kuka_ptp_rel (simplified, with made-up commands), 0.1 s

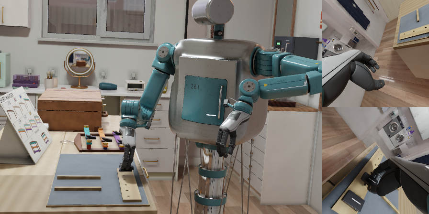R joints 19 13 -26 103 20 -72 -19, 476 -112 59, 14 -13 -98, 71 70 1, 19, tips 15 30 124, 24 64 125, 7 65 125. L joints 84 70 -99 131 38 -65 75, 420 273 172, 0 1 -100, -100 0 0, 34, tips 15 -22 124, 23 -72 125, 7 -72 125. Torso joints 415. Base. Camera 1704 910 530, -81 -57 -15, -58 81 5

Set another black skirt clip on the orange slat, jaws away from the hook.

R: PTP_REL {A1 0.26, A2 0.03, A3 0.05, A4 0.51, A5 0.11, A6 -0.71, A7 0.19}
R: GRIP(4.5)
L: GRIP(34.1)
